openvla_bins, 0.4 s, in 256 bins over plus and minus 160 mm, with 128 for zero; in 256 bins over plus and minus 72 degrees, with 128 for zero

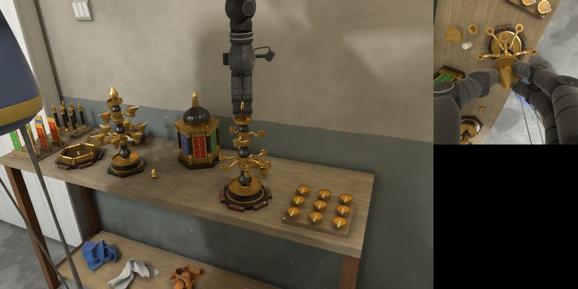R 74 -103 993, 6 90 44, -10 44 -89, 18, tips 0 -21 176, 15 19 177, -15 20 178. Camera 643, -6 -90 -44

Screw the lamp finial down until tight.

129 128 128 132 195 160 5 128 128 128 128 128 128 128 128 128
